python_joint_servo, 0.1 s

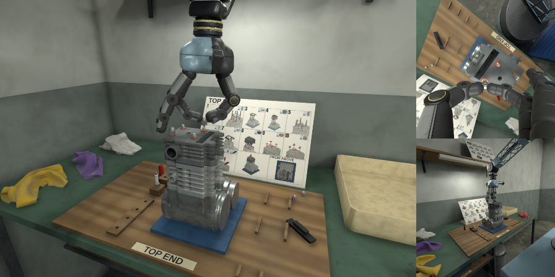R joints 59 29 58 100 -23 68 -122, 654 -149 295, -3 5 -100, -61 79 6, 6, tips 0 -16 158, 30 95 177, 0 13 160, -30 97 176. Torso joints 455. Base. Camera 204 -407 442, 82 45 -35, 48 -88 -1
arm.servo_j([1.025, 0.502, 1.021, 1.750, -0.404, 1.180, -2.122])
arm.gripper.move(0.006)
arm.move_thumb(0.000, -0.016, 0.158)
arm.move_index(0.030, 0.095, 0.177)
arm.move_middle(0.000, 0.013, 0.160)
arm.move_ring(-0.030, 0.097, 0.176)
torso.move(0.455)
base.move(0.000, 0.000, 0.000)

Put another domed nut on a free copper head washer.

arm.servo_j([1.020, 0.506, 1.017, 1.756, -0.408, 1.170, -2.116])
arm.gripper.move(0.000)
arm.move_thumb(0.000, -0.009, 0.154)
arm.move_index(0.030, 0.094, 0.177)
arm.move_middle(0.000, 0.004, 0.156)
